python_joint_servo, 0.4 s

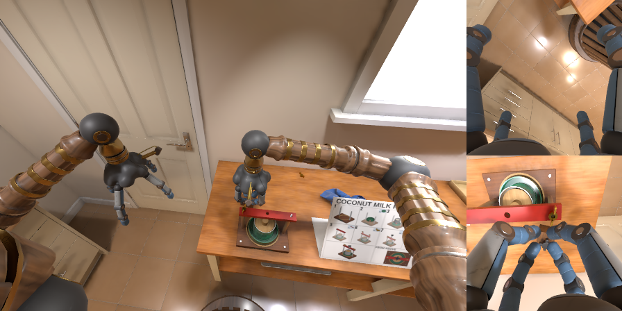R joints 30 75 -90 123 77 -99 50, 508 -11 1128, 0 -1 -100, 75 66 0, 22, tips 0 -21 179, 19 0 178, 0 20 178, -22 0 179. L joints -97 -66 102 138 82 -115 140, 444 387 1194, 0 0 -100, 0 -100 0, 195, tips 0 110 179, 110 0 179, 0 -110 179, -110 0 179. Torso joints 502. Base. Camera 117 13 1749, 70 8 -71, 11 -99 0
right.servo_j([0.529, 1.302, -1.569, 2.144, 1.339, -1.724, 0.877])
right.gripper.move(0.022)
right.move_thumb(0.000, -0.021, 0.179)
right.move_index(0.019, 0.000, 0.178)
right.move_middle(0.000, 0.020, 0.178)
right.move_ring(-0.022, 0.000, 0.179)
left.servo_j([-1.685, -1.157, 1.781, 2.409, 1.429, -2.010, 2.447])
left.gripper.move(0.195)
left.move_thumb(0.000, 0.110, 0.179)
left.move_index(0.110, 0.000, 0.179)
left.move_middle(0.000, -0.110, 0.179)
left.move_ring(-0.110, 0.000, 0.179)
torso.move(0.502)
base.move(0.000, 0.000, 0.000)

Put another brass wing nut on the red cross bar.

right.servo_j([0.672, 1.327, -1.597, 2.032, 1.307, -1.667, 0.536])
right.gripper.move(0.045)
right.move_thumb(0.000, -0.032, 0.179)
right.move_index(0.032, 0.000, 0.178)
right.move_middle(0.000, 0.032, 0.179)
right.move_ring(-0.033, 0.000, 0.179)
left.servo_j([-1.685, -1.158, 1.783, 2.408, 1.431, -2.011, 2.446])
torso.move(0.501)
